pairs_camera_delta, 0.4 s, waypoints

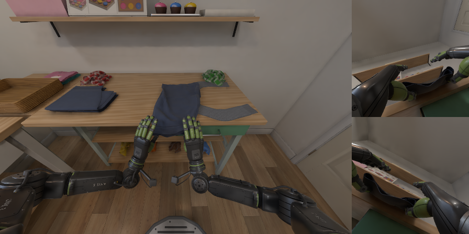R 40 62 541, -24 -67 70, 1 -72 -69, 74, tips 15 40 123, 24 125 114, 4 132 119, -15 127 112, -33 114 95. L -84 64 536, 48 -61 63, 1 72 69, 79, tips 15 -35 125, 24 -125 114, 4 -132 118, -15 -128 113, -33 -115 95. Base. Head 0 41. Camera 1262, 0 -75 -66

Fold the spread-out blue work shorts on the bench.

R: position x=+0 y=-3 z=-4 rotation rx=-1.5 ry=+0.3 rz=-0.4 grip=-1 thumb thumb_x=+0 thumb_y=+0 thumb_z=+0 index index_x=+0 index_y=+2 index_z=-1 middle middle_x=+0 middle_y=+0 middle_z=+0 ring ring_x=+0 ring_y=+0 ring_z=+0 little little_x=-1 little_y=+2 little_z=-2 | L: position x=+0 y=-3 z=-3 rotation rx=-1.5 ry=-0.6 rz=+0.7 grip=-1 thumb thumb_x=+0 thumb_y=+0 thumb_z=+0 index index_x=+0 index_y=-1 index_z=-1 middle middle_x=+1 middle_y=+0 middle_z=+0 ring ring_x=+0 ring_y=+0 ring_z=+0 | base forward=+0 left=+0 turn_left=+0.0
